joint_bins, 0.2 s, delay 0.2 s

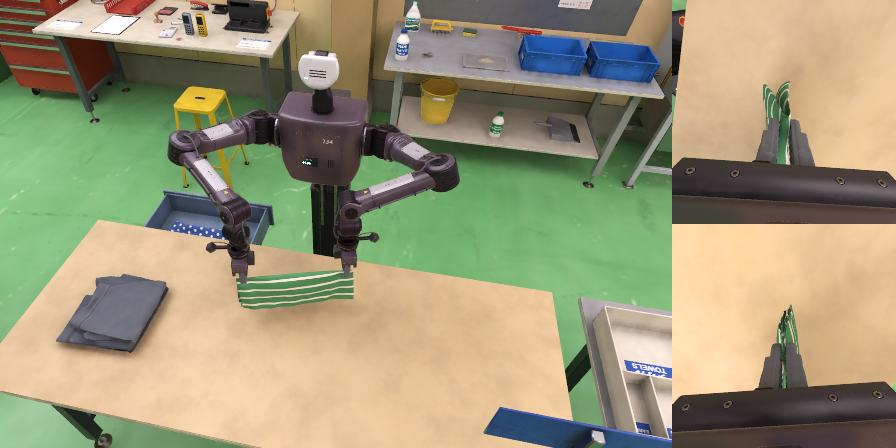R joints 106 37 -115 97 -71 7 43, 523 -179 1001, 9 0 -100, -96 -27 -8, 4. L joints 111 41 -116 119 -70 3 92, 426 153 1001, 8 0 -100, 96 28 7, 11. Torso joints 796. Base. Camera 1377 275 2217, -69 -12 -72, -18 98 1

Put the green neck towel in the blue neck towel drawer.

127 140 133 153 126 116 163 0 130 132 125 124 133 124 97 12 128 128 128 128
